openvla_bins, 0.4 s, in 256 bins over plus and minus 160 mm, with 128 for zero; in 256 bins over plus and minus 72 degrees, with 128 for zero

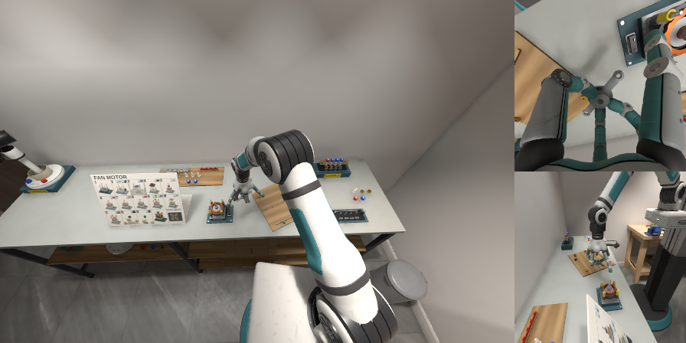R -69 130 976, 0 65 76, -31 -72 62, 22, tips 0 -19 131, 94 -31 143, 11 15 132, -11 15 132, -95 -31 143. Base. Camera 1808, 0 -65 -76

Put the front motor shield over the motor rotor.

59 126 95 128 120 118 11 128 128 128 125 129 129 128 128 128 128 128 128 128 128 128 128 128 128
